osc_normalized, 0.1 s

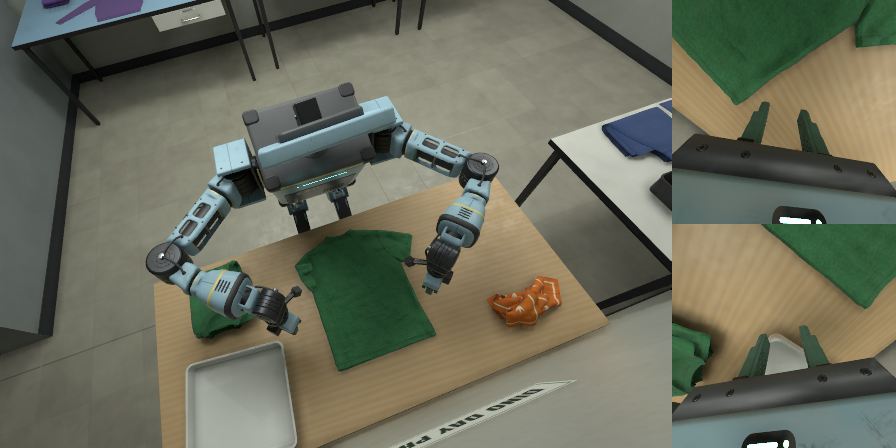R 523 -250 129, 8 1 -100, 68 73 6, 43. L 551 234 129, 9 0 -100, -68 73 -6, 41. Base. Camera 777 -97 1131, -48 10 -87, 32 94 -7

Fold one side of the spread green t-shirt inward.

[0.030, 0.033, -0.013, -0.007, -0.006, 0.044, 0.22, -0.046, -0.055, -0.003, 0.000, 0.004, -0.044, 0.26, 0.000, 0.000, 0.000]
